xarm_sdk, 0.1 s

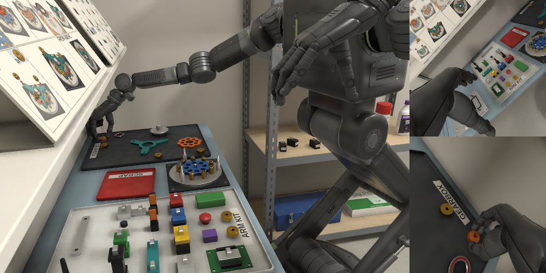R 606 -540 751, 10 -2 -99, 98 17 9, 22, tips 15 28 124, 24 64 126, 6 64 125, -10 40 63, -21 40 57. L 302 262 1053, -1 0 -100, -91 41 1, 96, tips 15 12 123, 21 -106 124, 4 -106 125, -13 -107 122, -28 -104 102. Base. Camera 648 648 1185, -34 -86 -38, -92 38 -4
right.set_servo_cartesian([605.8, -540.4, 750.9, 174.6, 2.4, 99.7])
right.set_gripper_position(191)
right.move_thumb(14.8, 27.6, 124.4)
right.move_index(23.6, 63.9, 125.7)
right.move_middle(6.2, 64.3, 124.9)
right.move_ring(-9.9, 40.1, 62.8)
right.move_little(-21.4, 39.8, 56.7)
left.set_servo_cartesian([301.7, 262.0, 1053.0, 179.7, -0.1, -114.1])
left.set_gripper_position(850)
left.move_thumb(15.0, 12.0, 123.1)
left.move_index(21.1, -105.7, 124.2)
left.move_middle(4.0, -106.2, 125.3)
left.move_ring(-12.5, -106.9, 121.5)
left.move_little(-28.1, -104.4, 102.2)
base.move(0.0, 0.0, 0.0)

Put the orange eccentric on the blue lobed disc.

right.set_servo_cartesian([605.4, -540.3, 748.4, 174.6, 2.3, 99.8])
right.set_gripper_position(159)
right.move_thumb(15.0, 30.9, 123.2)
right.move_index(23.5, 63.1, 125.5)
right.move_middle(6.1, 63.2, 125.4)
right.move_ring(-9.9, 40.2, 62.6)
right.move_little(-21.1, 39.9, 56.6)
left.set_servo_cartesian([302.1, 261.9, 1052.7, 179.6, 0.0, -114.1])
